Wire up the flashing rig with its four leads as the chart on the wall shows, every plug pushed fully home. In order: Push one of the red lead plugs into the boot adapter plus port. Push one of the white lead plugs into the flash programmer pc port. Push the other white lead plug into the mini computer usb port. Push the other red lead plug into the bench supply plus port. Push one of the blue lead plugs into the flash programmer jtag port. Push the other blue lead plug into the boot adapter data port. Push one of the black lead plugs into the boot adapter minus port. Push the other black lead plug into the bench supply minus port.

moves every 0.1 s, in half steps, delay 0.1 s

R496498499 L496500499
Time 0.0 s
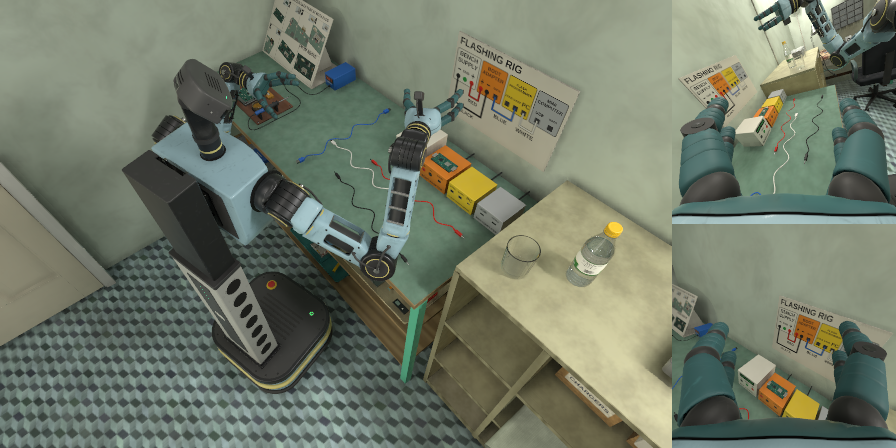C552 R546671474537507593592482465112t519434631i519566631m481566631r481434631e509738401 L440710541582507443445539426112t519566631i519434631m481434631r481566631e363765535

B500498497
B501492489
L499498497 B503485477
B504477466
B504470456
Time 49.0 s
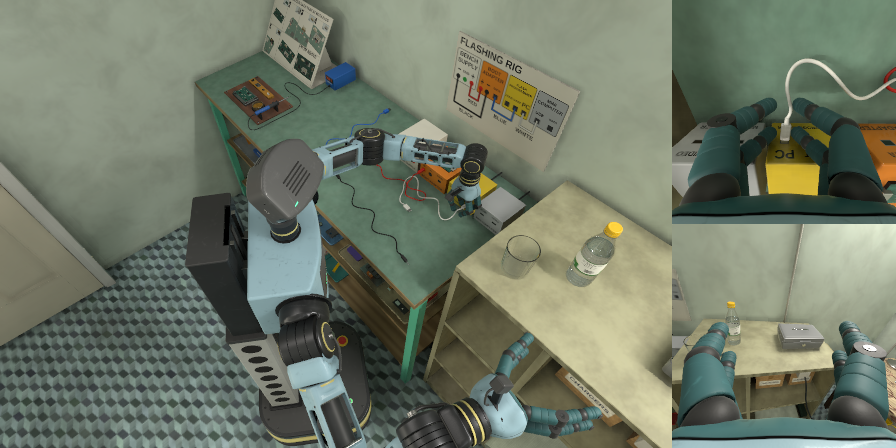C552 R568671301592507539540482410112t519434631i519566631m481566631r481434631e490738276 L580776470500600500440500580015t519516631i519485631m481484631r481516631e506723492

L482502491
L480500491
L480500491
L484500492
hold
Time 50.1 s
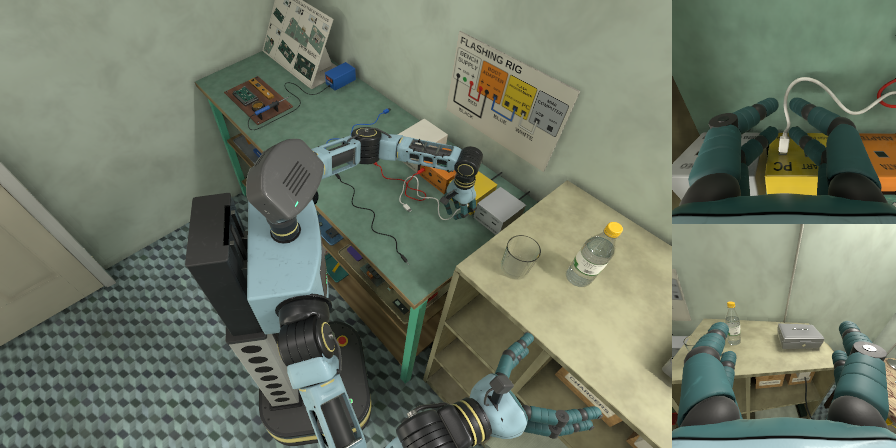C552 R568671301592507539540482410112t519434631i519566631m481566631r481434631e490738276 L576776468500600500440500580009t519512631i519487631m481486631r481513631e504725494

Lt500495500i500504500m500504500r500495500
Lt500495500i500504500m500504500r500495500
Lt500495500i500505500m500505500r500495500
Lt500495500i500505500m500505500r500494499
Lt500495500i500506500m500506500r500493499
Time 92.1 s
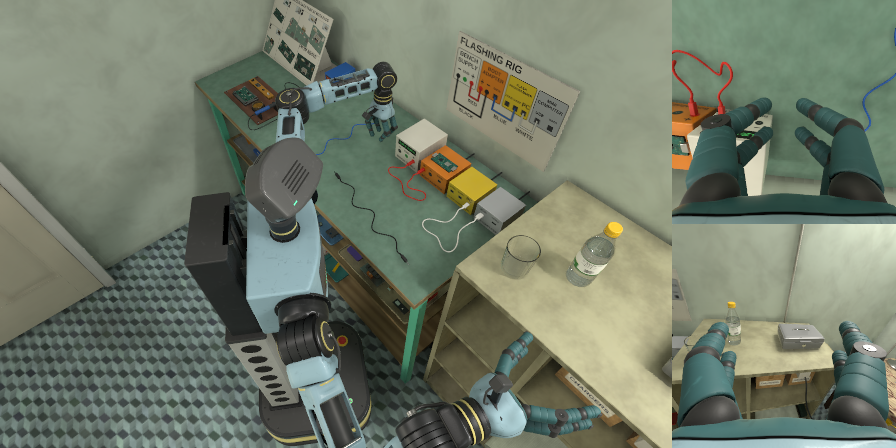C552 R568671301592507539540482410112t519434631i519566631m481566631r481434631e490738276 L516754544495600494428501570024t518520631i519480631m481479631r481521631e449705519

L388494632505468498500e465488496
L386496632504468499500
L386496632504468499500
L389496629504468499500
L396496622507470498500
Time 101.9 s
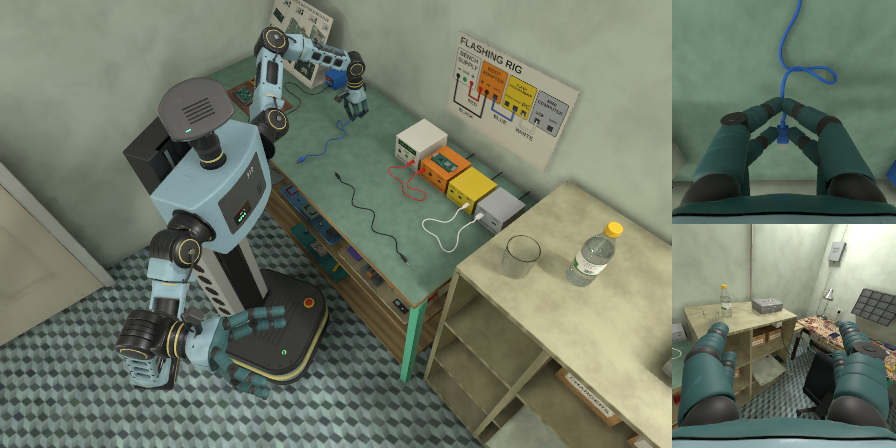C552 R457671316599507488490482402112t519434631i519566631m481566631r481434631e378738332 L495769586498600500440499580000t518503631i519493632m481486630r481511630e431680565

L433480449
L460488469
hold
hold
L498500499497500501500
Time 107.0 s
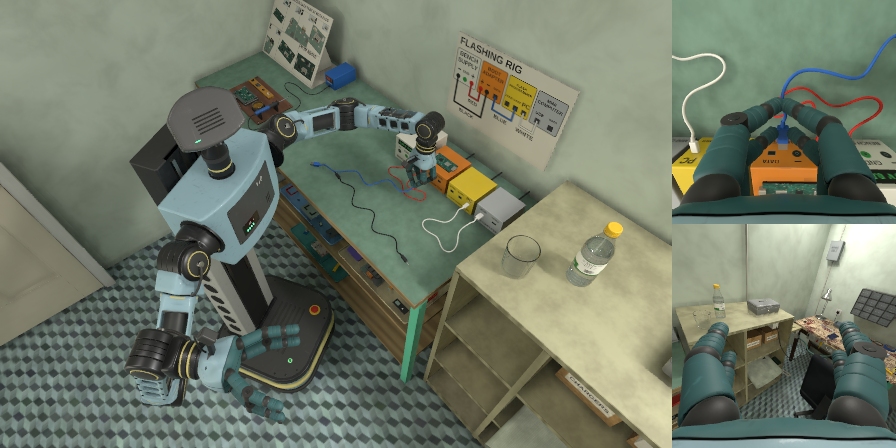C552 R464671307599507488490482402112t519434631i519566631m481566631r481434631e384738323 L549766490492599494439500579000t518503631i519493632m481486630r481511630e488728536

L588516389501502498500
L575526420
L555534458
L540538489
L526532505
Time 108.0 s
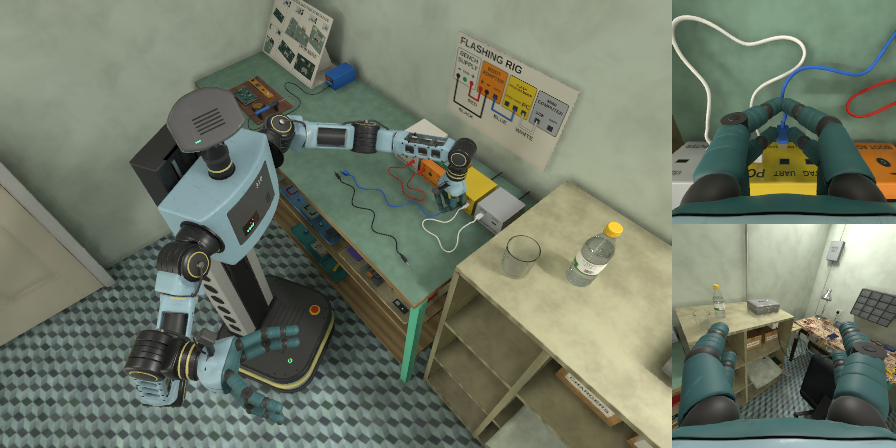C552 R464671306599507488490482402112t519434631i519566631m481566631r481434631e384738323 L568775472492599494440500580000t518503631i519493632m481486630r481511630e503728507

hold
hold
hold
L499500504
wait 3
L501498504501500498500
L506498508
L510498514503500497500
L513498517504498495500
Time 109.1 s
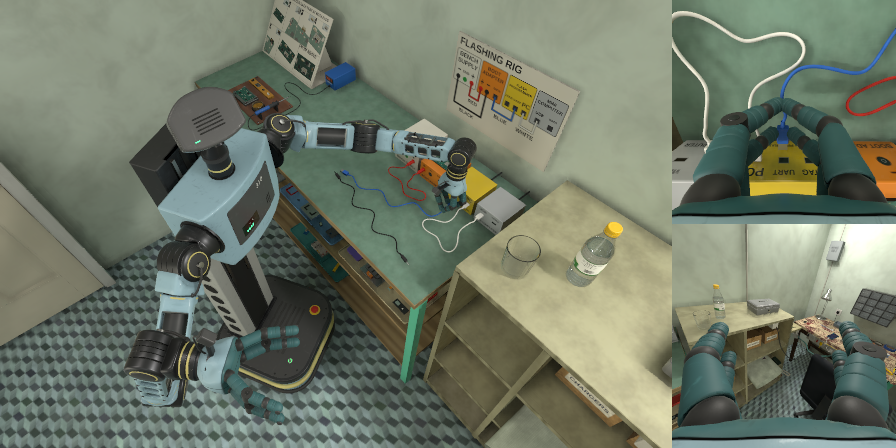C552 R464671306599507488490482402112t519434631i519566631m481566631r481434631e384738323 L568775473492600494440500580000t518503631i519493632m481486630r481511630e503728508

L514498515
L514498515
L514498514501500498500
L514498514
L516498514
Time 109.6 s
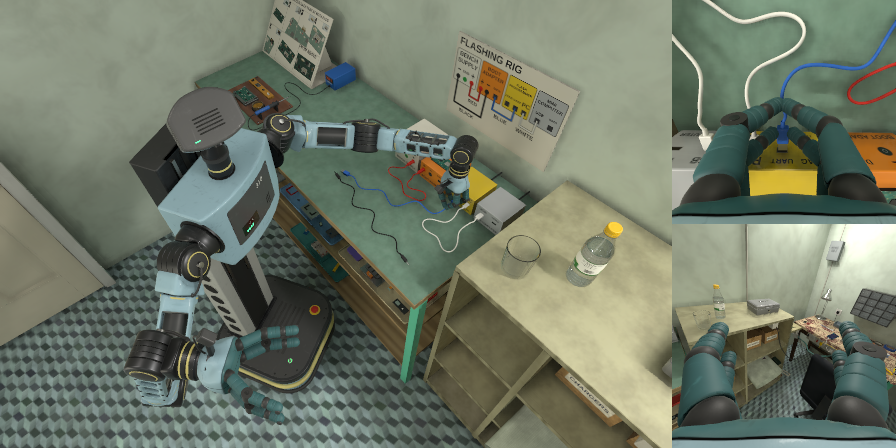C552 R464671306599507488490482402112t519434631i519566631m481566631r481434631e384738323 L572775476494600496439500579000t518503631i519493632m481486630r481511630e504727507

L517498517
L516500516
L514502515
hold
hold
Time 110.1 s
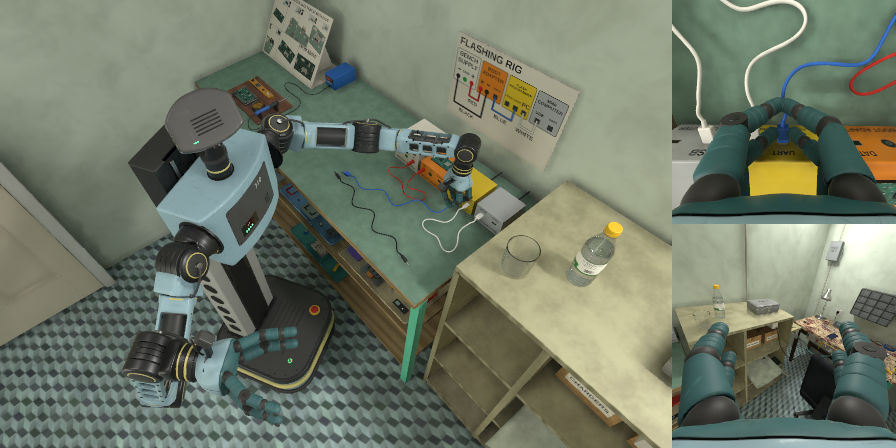C552 R463671306599507488490483402112t519434631i519566631m481566631r481434631e384738323 L574774478494600496439500580000t518503631i519493632m481487630r481511630e505725504

hold
L506500508
hold
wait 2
L501500504t501481488i500530479m500528484r500473484
L497500501t501495495i500514490m500515493r500486493
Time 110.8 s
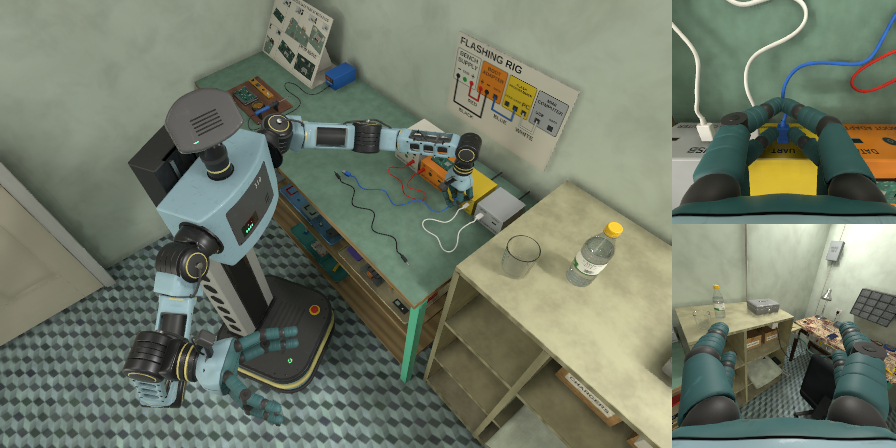C552 R464671306599507488490482402112t519434631i519566631m481566631r481434631e384738323 L574774478494600496439500580000t518503631i519493632m481487630r481511630e505724503

Lt500511499i500494497m500499499r500502499
Lt500514500i500487500m500494501r500508501
L497494503t500514501i500487501m500493501r500509501
L494488500m500494501
L487474495m500497500r500503500
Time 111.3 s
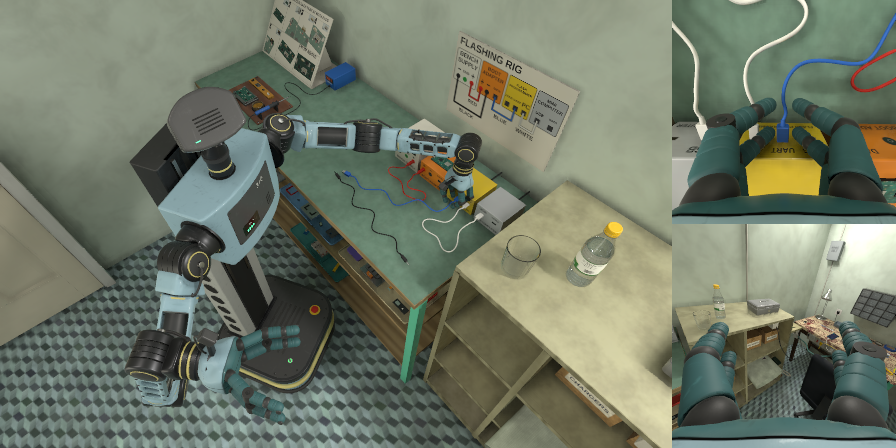C552 R464671306599507488490482402112t519434631i519566631m481566631r481434631e385738324 L575774478495600496439500579019t518518631i519483631m481481631r481519631e505725504

L481462493500498500500t500502500i500498500
L466444499500492500500
L451430513500484500500i500499500
L432422536500472500500e475500584
L418420558500458500500e464486608
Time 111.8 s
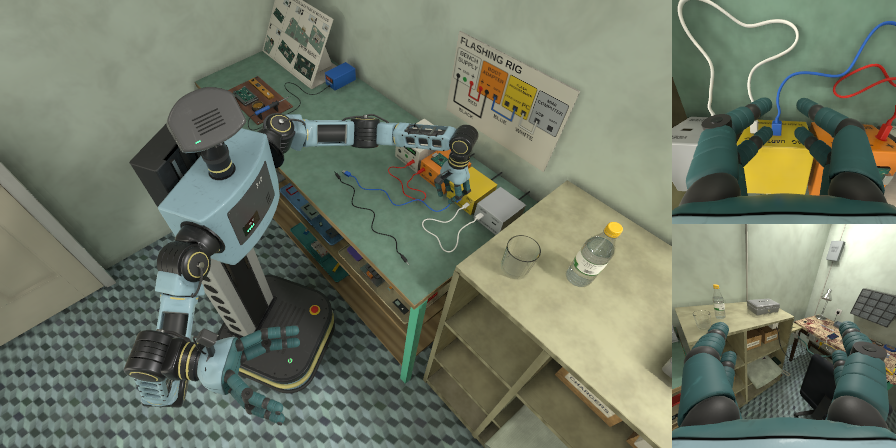C552 R464671306599507488490482402112t519434631i519566631m481566631r481434631e384738323 L569765478496600496435500576025t519521631i519480631m481479631r481520631e503725510

L406436573499444502500e450472624
L399456581499434502500e437470626
L398478585501428504500e423468622
L397490587501424504500e413464614
L397494587501422504500e403446608
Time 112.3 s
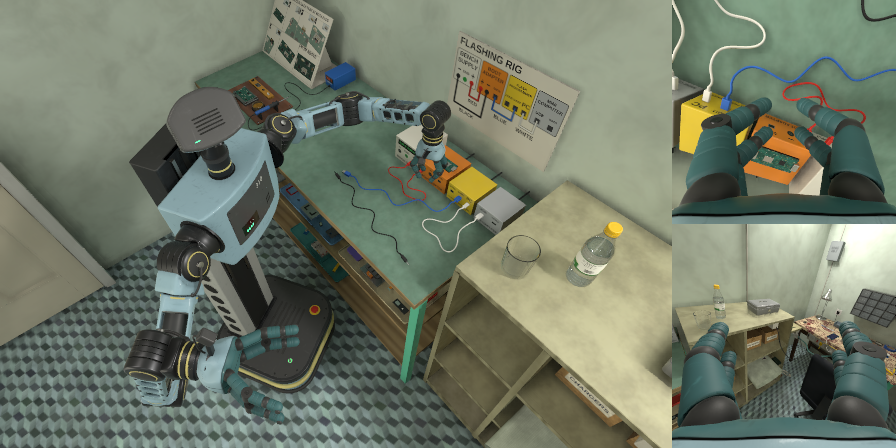C552 R464671307599507488490482402112t519434631i519566631m481566631r481434631e384738323 L551754492499600495410501544025t519521631i519479631m481479631r481520631e492721534

L398496585501422504500
L396496584501422504500
L396496584499420504500
L396494584499420504500e371370548
L398494585499420502500e370378526
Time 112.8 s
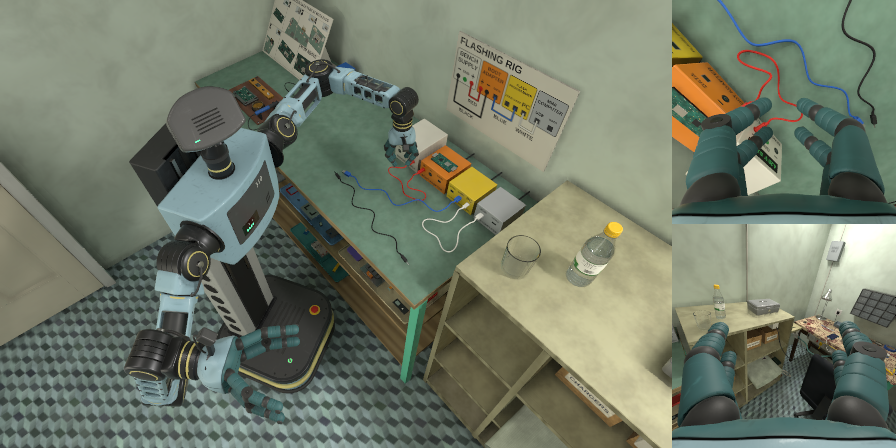C552 R464671307599507488490482402112t519434631i519566631m481566631r481434631e384738324 L531754510501600496400501491025t519521631i519479631m481479631r481520631e470705554

L398496585499420502500e369396511
L398496585499420502500e369412499
L401496584499420502500
L406496579499424502500
L424498566499438502500
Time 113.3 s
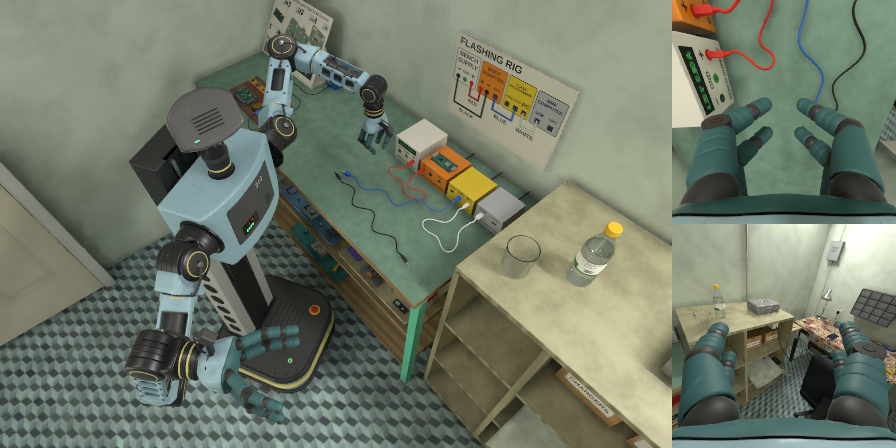C552 R464671307599507488490482402112t519434631i519566631m481566631r481434631e384738323 L511753526503600497419501441025t519521631i519479631m481479631r481520631e444683557

L443498548501454503500
L465498528
hold
L494500506500496500500
L499500504500498500500
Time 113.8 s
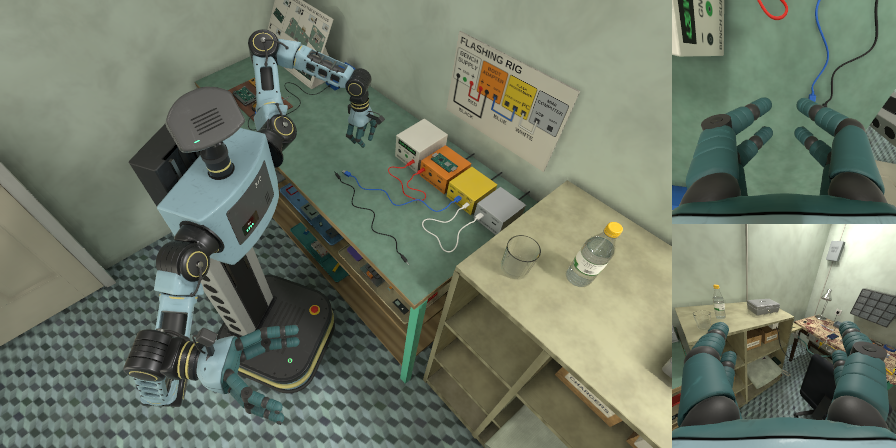C552 R464671306599507488490482402112t519434631i519566631m481566631r481434631e384738323 L502753534503600498437500422025t519521631i519479631m481479631r481520631e430677554

L499500502
hold
B499496500
B495484500
B491471500
B489465500
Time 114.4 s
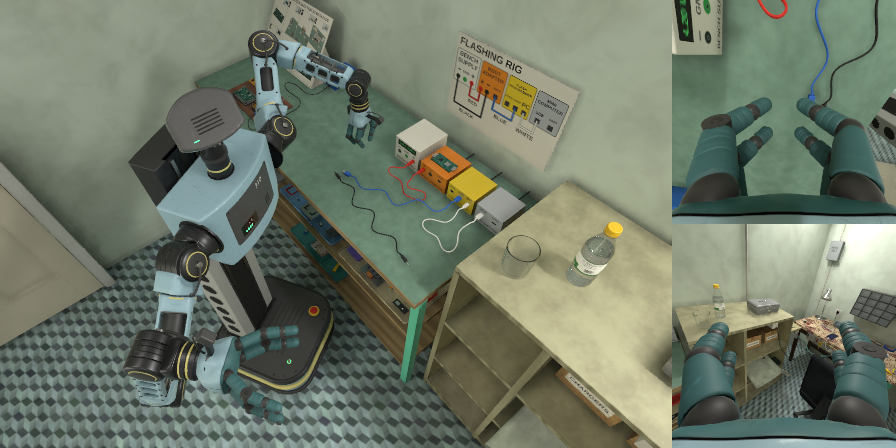C552 R464670306599508488490482402112t519434631i519566631m481566631r481434631e383738321 L501754533502600497437499422025t519521631i519479631m481479631r481520631e428677552

B490470500
B494483500
hold
hold
hold
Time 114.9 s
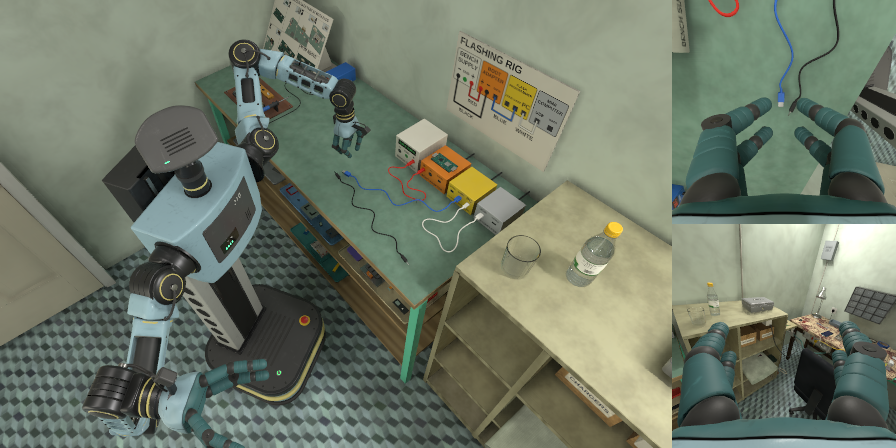C552 R452671293599507488490483402112t519434631i519566631m481566631r481434631e374738311 L491752521503600498437501422025t519521631i519479631m481479631r481520631e420677542

hold
hold
hold
hold
hold
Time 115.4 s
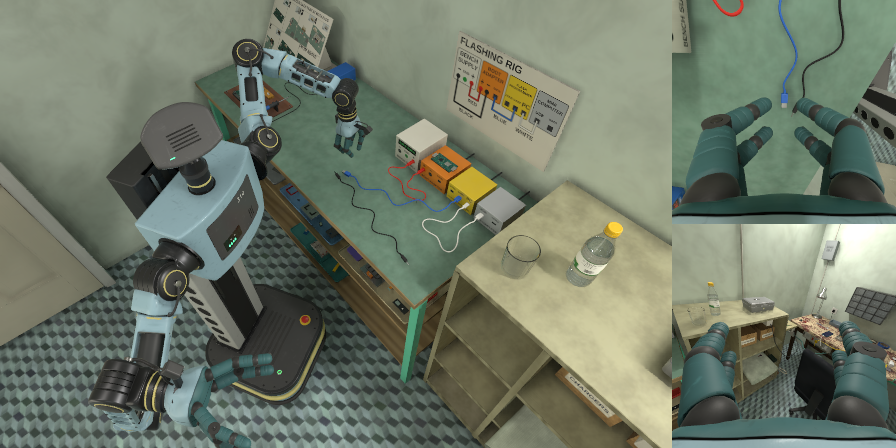C552 R454671294599507488490482402112t519434631i519566631m481566631r481434631e374738312 L492753522503600498437500422025t519521631i519479631m481479631r481520631e420677543

L499514502
L498530499
L498556499
L498580499
L499596502
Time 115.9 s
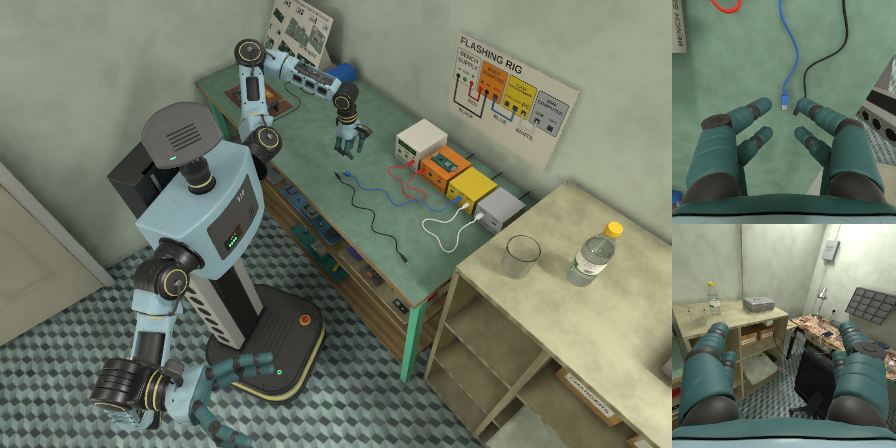C552 R454671295599507488490482402112t519434631i519566631m481566631r481434631e374738312 L492757522503600498437500422025t519521631i519479631m481479631r481520631e421678543

L499602502
L499586502
L497564501
L498536499
hold
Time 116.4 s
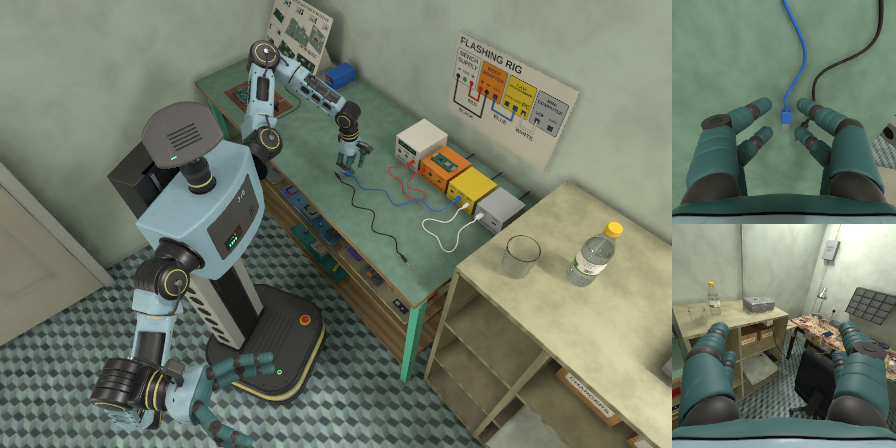C552 R454671295599507488490482402112t519434631i519566631m481566631r481434631e374738312 L493775522502600498437500422025t519521631i519479631m481479631r481520631e429681545

L498506499
hold
hold
hold
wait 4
L499508497500502500500
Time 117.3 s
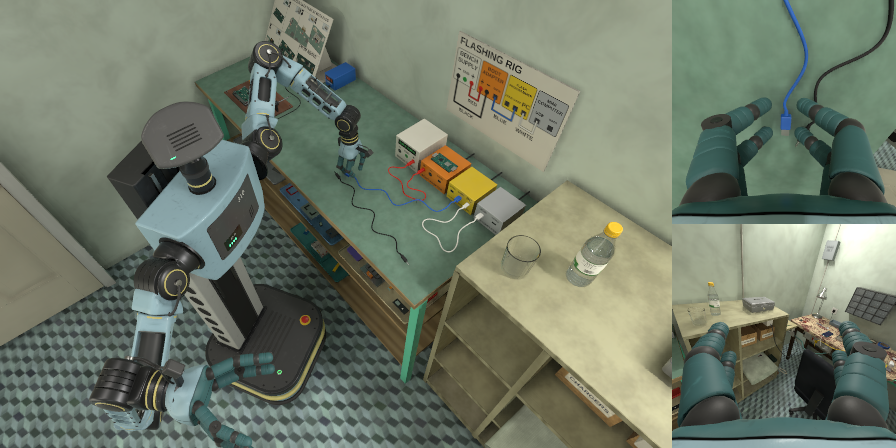C552 R454671295599507488490482402112t519434631i519566631m481566631r481434631e374738312 L493778522503600498437500422025t519521631i519479631m481479631r481520631e430681545

L498518495500506500500
L496530494
L498534495500506500500
L497532497
L498524499t500495500i500505500m500505500r500496500
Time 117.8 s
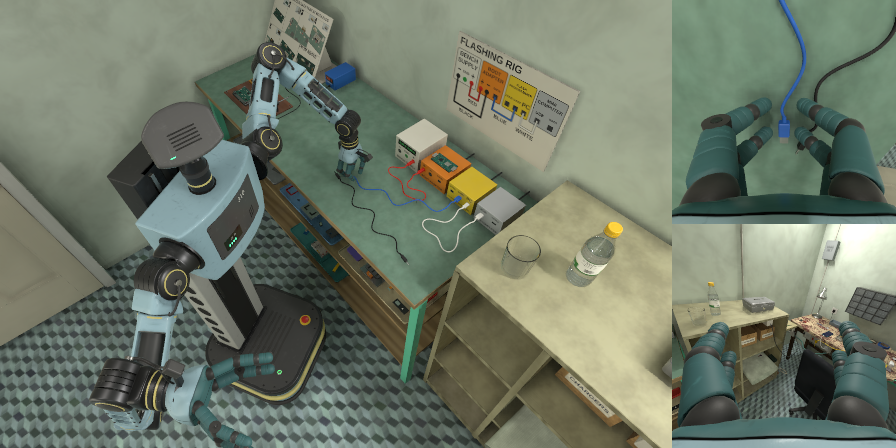C552 R454671295599507488490482402112t519434631i519566631m481566631r481434631e374738312 L492782521502600498435500424025t519521631i519479631m481479631r481520631e433683545

L497514501
L497506501t500495500i500505500r500496500
Lt500495500i500505500m500505500r500496500
Lt500495500i500505500m500505500r500496500
Lt500495500i500505500m500505500r500496500
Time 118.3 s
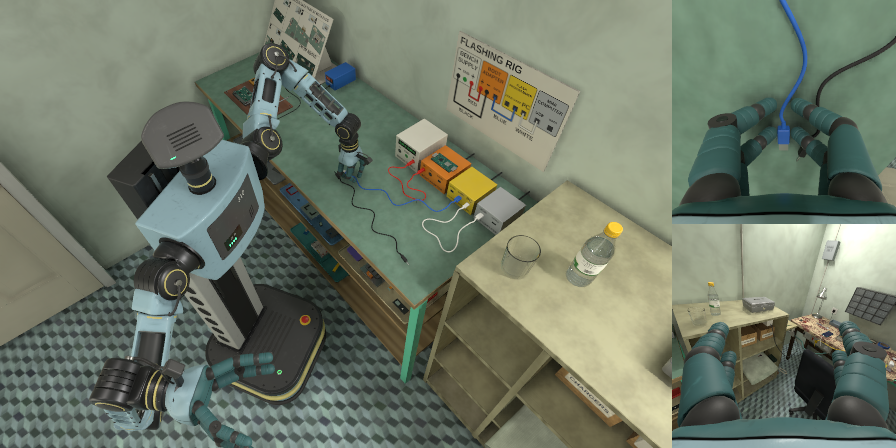C552 R454671295599507488490482402112t519434631i519566631m481566631r481434631e374738312 L492785521502600498435500424012t519514631i519486631m481485631r481515631e435684546

Lt500495500i500505500m500499500r500501500
Lt500495500i500505500r500501500
Lt500495500i500505500
Lt500495500i500505500
Lt500495500i500506500
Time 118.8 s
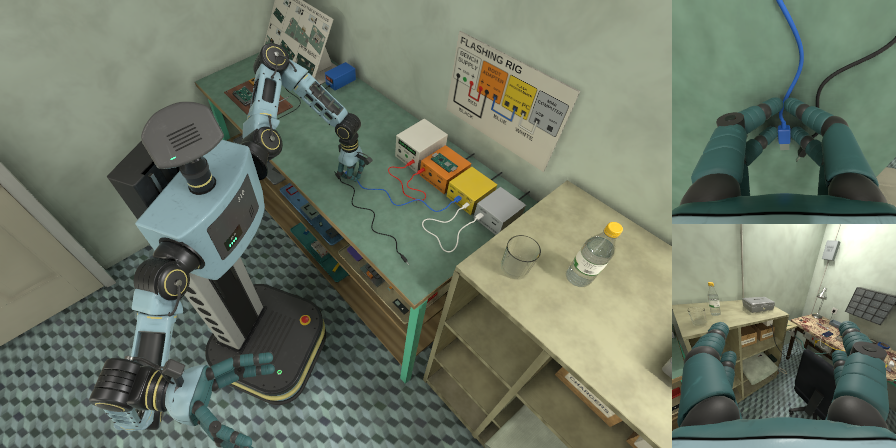C552 R454671295599507488490482402112t519434631i519566631m481566631r481434631e374738312 L492785521502600498435500424000t519507631i519491632m481485631r481516631e435684546

L500498500t500494499i500507499
L500496500t500497499i500505498m500501500r500499500
L500488500t500489494i500517491m500514495r500486495
L500478500500502500500t500481489i500529482m500526487r500474487
L508462496498510499500t500476485i500535475m500532481r500468481
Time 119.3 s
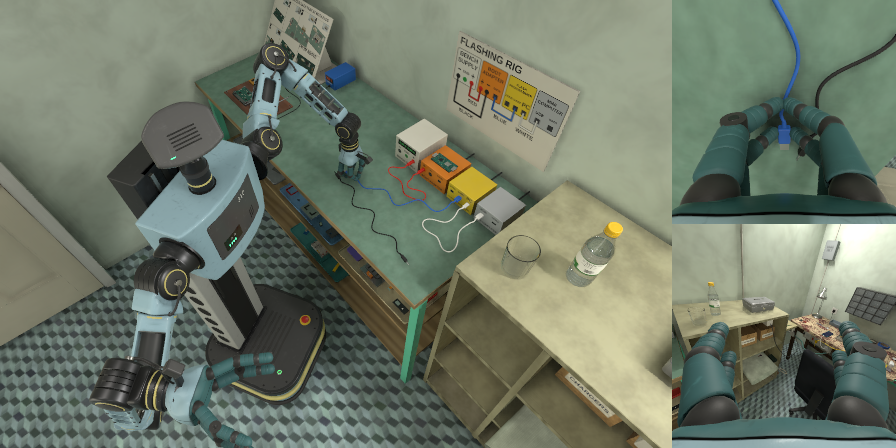C552 R454671295599507488490482402112t519434631i519566631m481566631r481434631e374738312 L492784521503600498434500424000t519505632i519493632m481487631r481514631e434683546

L519450490498520499500
L538442477498538499500
L556438469498552499500
L569438461498564499500
L577442455498570499500
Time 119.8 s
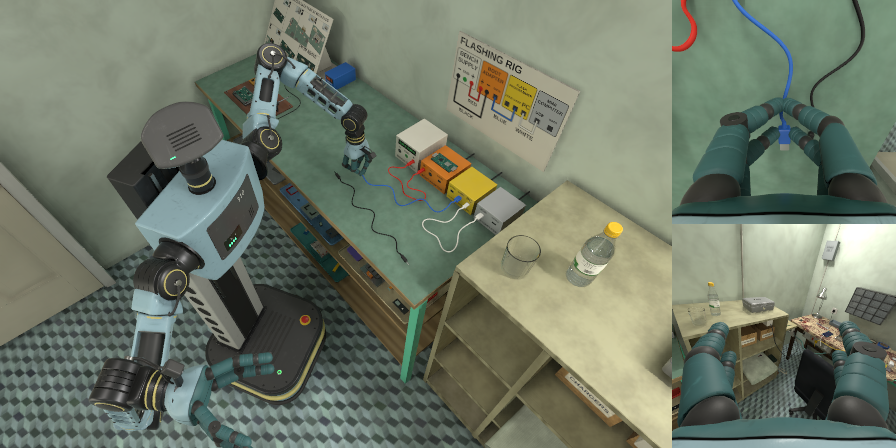C552 R454671295599507488490482402112t519434631i519566631m481566631r481434631e374738312 L499773517502600496420500440000t519504631i519494632m481488630r481513630e434684546

L582452453496574499500
L588466448496574499500
L593480448496574499500
L596490445496574499500
L596496443496576499500
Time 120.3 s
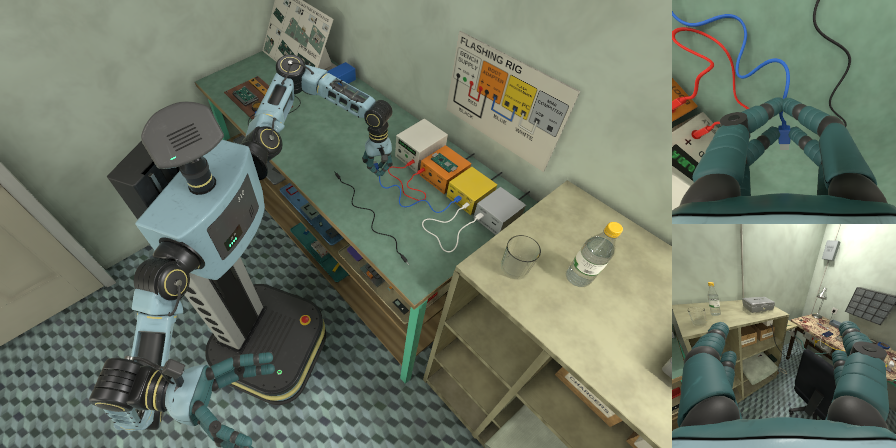C552 R454671295599507488490482402112t519434631i519566631m481566631r481434631e374738312 L517765508500600494401499488000t519504631i519494632m481488630r481513630e448695546

L596500443496576499500
L596502443497574497500
L596506443499574497500i500533477e600584427
L596510445499574497500
L593516448499572497500
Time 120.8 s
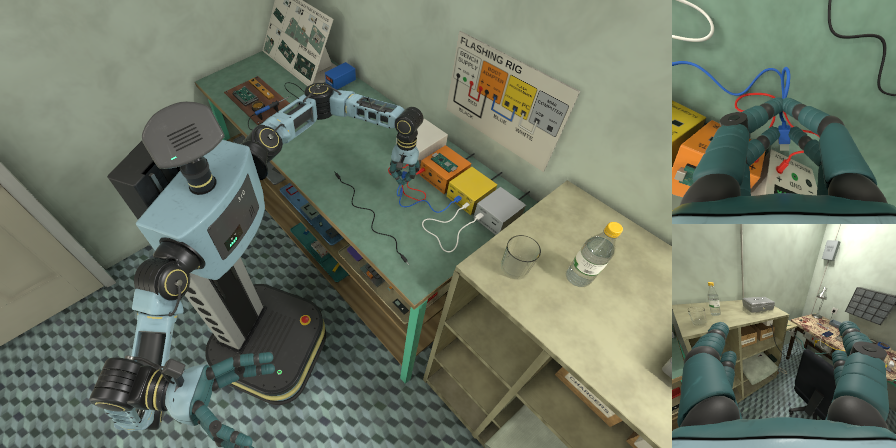C552 R454671295599507488490482402112t519434631i519566631m481566631r481434631e374738312 L537766496496600492408499539000t519504631i519494632m481488630r481513630e469714537

L578524459499564497500
L564530474501556498500
L548534491501546498500
L534534506501536498500
L521530512501526498500
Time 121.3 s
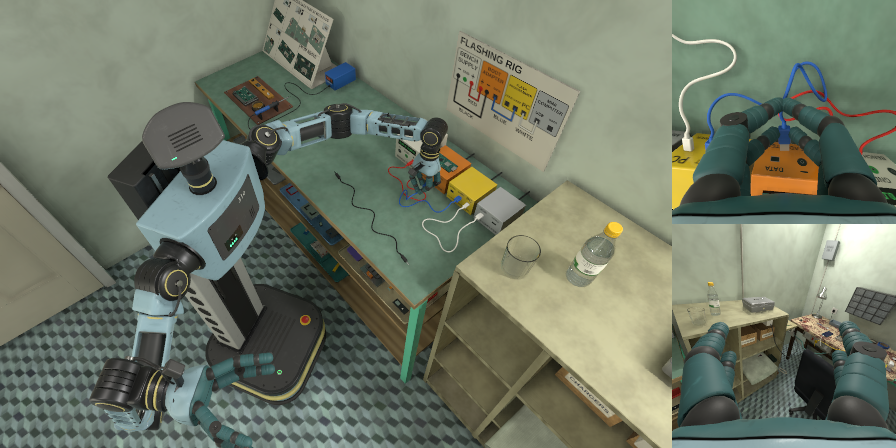C552 R454671295599507488490482402112t519434631i519566631m481566631r481434631e374738312 L551771490492599493432500573000t519504631i519494632m481488630r481513630e483722521

L515522512501518498500
hold
L503506503
hold
hold
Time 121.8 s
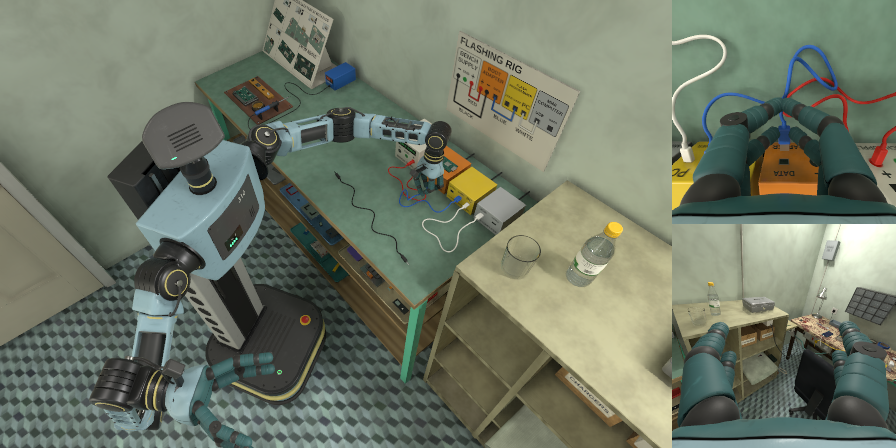C552 R454671295599507488490482402112t519434631i519566631m481566631r481434631e374738312 L554775491491599494440500580000t519504631i519494632m481488630r481513630e485723518

hold
L502500505501502498500
L506500508501502496500
L512500513504504495500
L516500516505504493500
L516500514
L514500514
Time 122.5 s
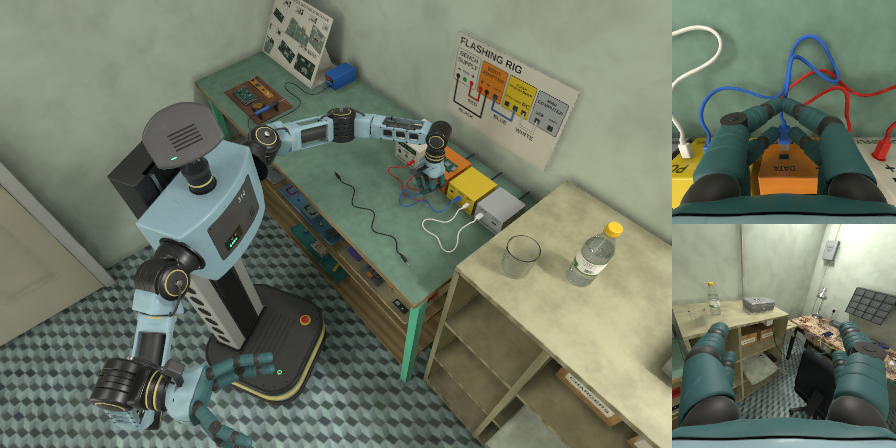C552 R454671295599507488490482402112t519434631i519566631m481566631r481434631e374738312 L555775493494600495441500581000t519503631i519494632m481488630r481513630e485723518

L514498514501502498500
L514498514
L516498514
L516498514
L516500514
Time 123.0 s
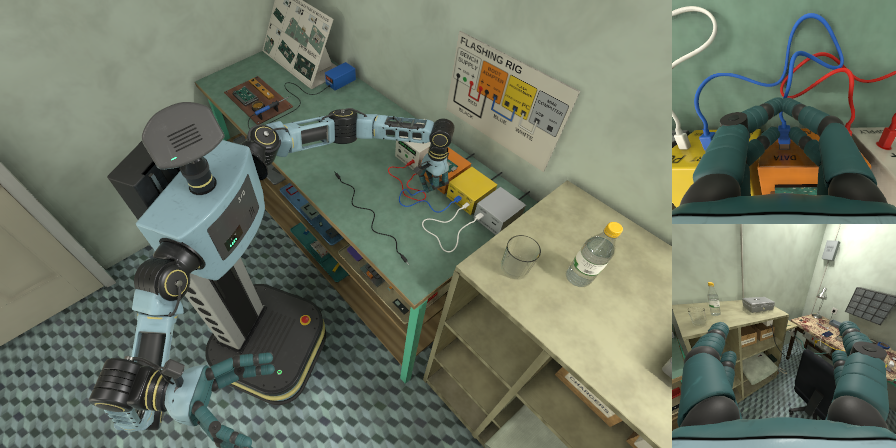C552 R454671295599507488490482402112t519434631i519566631m481566631r481434631e374738312 L559775496495600496442500581000t519503631i519494632m481488630r481513630e487723515

L514500514
L512502513
hold
L506500508
hold
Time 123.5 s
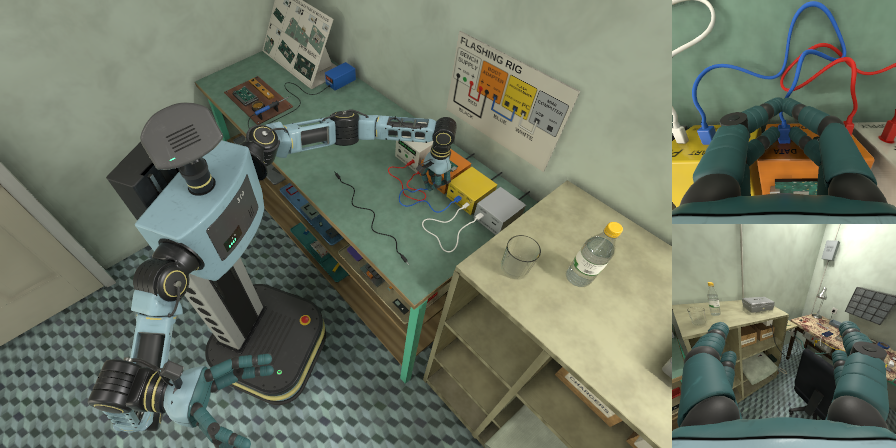C552 R454671294599507488490482402112t519434631i519566631m481566631r481434631e374738312 L560775497494600496442500581000t519503631i519494632m481488630r481513631e488722513

hold
L501500504t500482489i500530480m500527484r500472484
L497500501t500495495i500514491m500514493r500485493
Lt500511499i500494498m500498499r500501499
L497498501t500515501i500486500m500492501r500507501
L497494501t500516502m500491501r500507501
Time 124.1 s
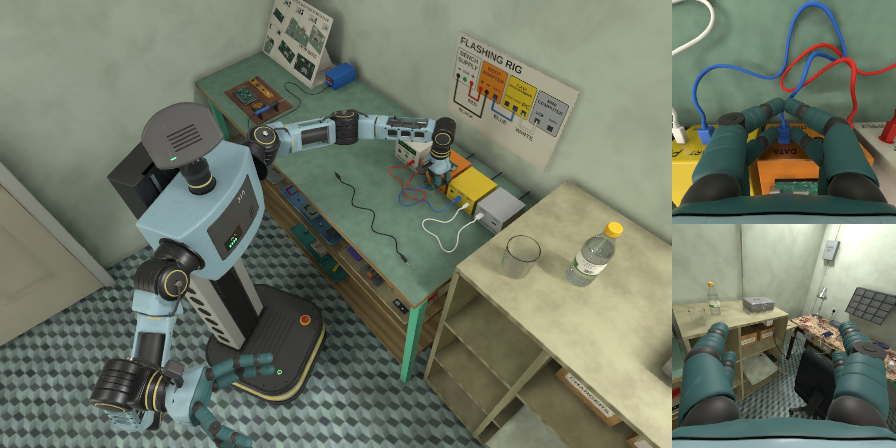C552 R454671295599507488490482402112t519434631i519566631m481566631r481434631e374738312 L560775497495600496442500581000t519509629i519492630m481486630r481515630e488722514

L494488498i500490501r500506500
L487474493t500503500m500497500r500503500
L481462487501502498500t500499500i500501500m500501500r500499500
L470456470501512498500t500494499i500509498m500508498r500491498
L460458452500524500500t500497500i500501500m500503500r500498500
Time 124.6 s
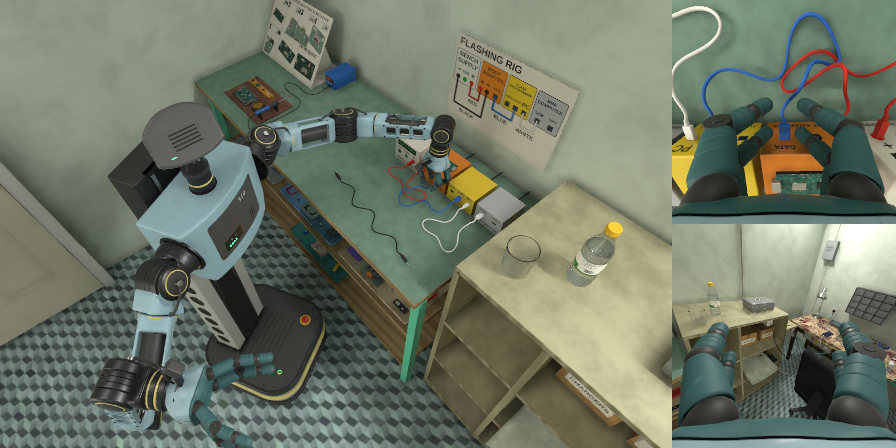C552 R454671295599507488490482402112t519434631i519566631m481566631r481434631e374738312 L559771495496600496442500582023t519520631i519481631m481480631r481520631e487722515

L451468428500542500500t500493498i500509497m500510497r500491497
L445478409500556500500t500501501i500497501m500498501r500502501
L440488394500568500500t500502501
L437496389499574502500t500503501
L440504392499578502500e512508477
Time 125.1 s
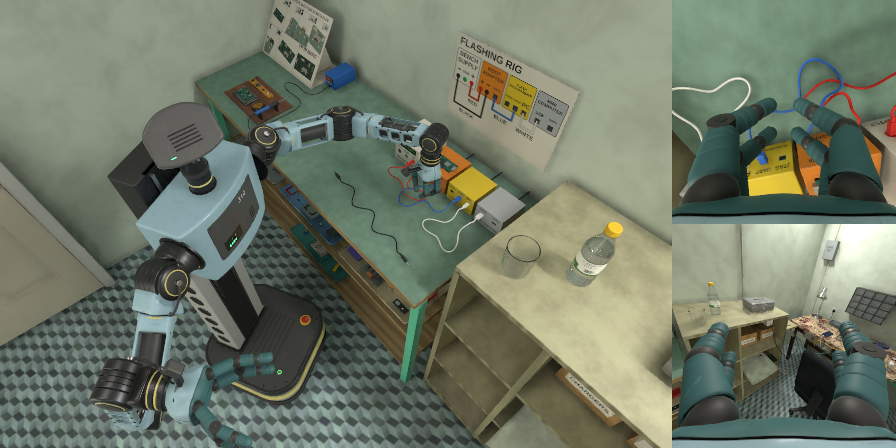C552 R454671295599507488490482402112t519434631i519566631m481566631r481434631e374738312 L549765479496600499472500596018t519518631i519484631m481483631r481517631e485722518

L443512397499578502500m500499500
L448518406500580500500i500499500
L451524415500580500500
L454528418498580499500
L456530421498578499500
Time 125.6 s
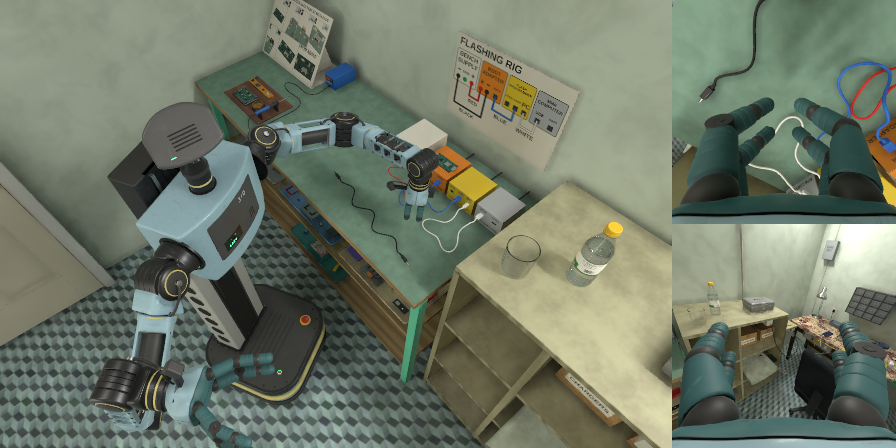C552 R454671295599507488490482402112t519434631i519566631m481566631r481434631e374738312 L539769460496600502527499596020t519518631i519482631m481482631r481518631e488724513

L456530421498578499500
L455530423500578500500
L456528425500578500500
L459526429500574500500
L467522442498560499500
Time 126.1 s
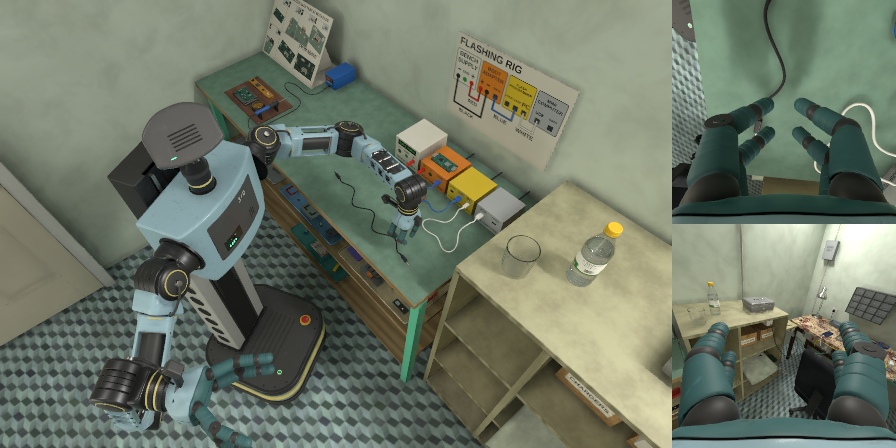C552 R454671295599507488490482402112t519434631i519566631m481566631r481434631e374738312 L530775444498600504573499568020t519518631i519482631m481482631r481518631e490728506

L475516457498544499500
L485508476498526499500
hold
hold
L497500501
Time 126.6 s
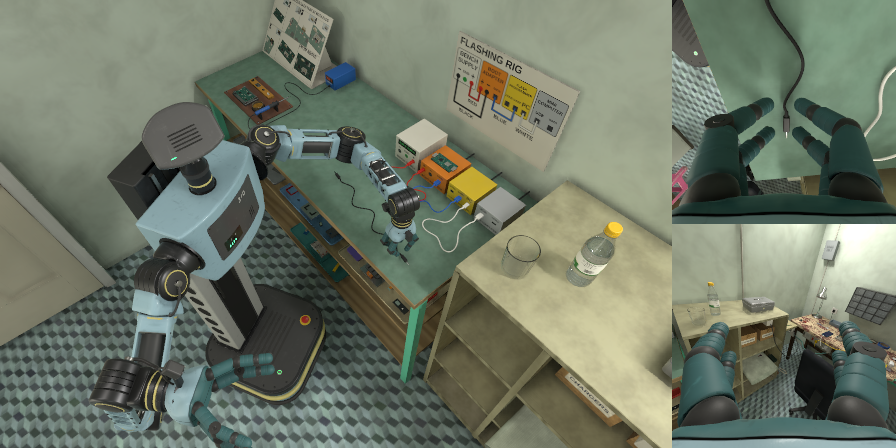C552 R454671295599507488490482402112t519434631i519566631m481566631r481434631e374738312 L526777437499600504588499548020t519518631i519482631m481482631r481518631e491730502

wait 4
L499500504
hold
hold
hold
L501508503
L506520502499502502500
L506530502
